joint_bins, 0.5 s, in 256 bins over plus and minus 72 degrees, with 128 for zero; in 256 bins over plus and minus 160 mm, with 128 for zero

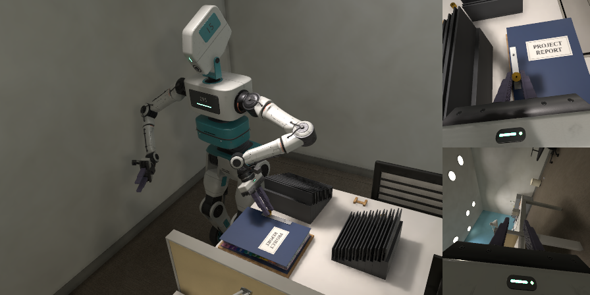R joints 33 56 -84 95 74 38 67, 523 -156 849, 80 60 0, 4 -5 -100, 40. L joints 51 81 -78 127 -129 100 149, 286 475 836, -7 52 -85, 99 15 1, 24. Torso joints 369. Base. Camera 1268 1259 1891, -60 -63 -50, -68 73 -11

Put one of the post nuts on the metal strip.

128 128 128 128 128 128 128 79 137 127 118 127 128 127 130 0 128 128 128 128
